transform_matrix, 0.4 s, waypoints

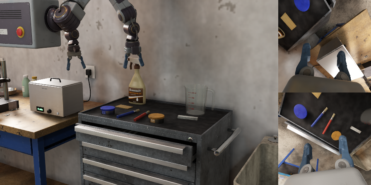R 312 -389 378, 12 2 -99, 76 -65 8, 72. L 312 -19 339, -2 -13 -99, -60 80 -9, 72. Base. Camera -1071 -1261 603, 83 51 -22, 52 -85 0
right matrix: 0.639 0.759 0.123 0.312 0.763 -0.646 0.021 -0.389 0.096 0.081 -0.992 0.378; gripper: 0.072
left matrix: -0.803 -0.596 -0.021 0.312 -0.589 0.797 -0.133 -0.019 0.096 -0.094 -0.991 0.339; gripper: 0.072
base: 0.000 0.000 0.000

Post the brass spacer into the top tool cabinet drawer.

right matrix: 0.332 0.940 0.073 0.391 0.931 -0.339 0.136 -0.307 0.152 0.023 -0.988 0.260
left matrix: -0.803 -0.596 -0.021 0.312 -0.588 0.797 -0.133 -0.018 0.096 -0.095 -0.991 0.339
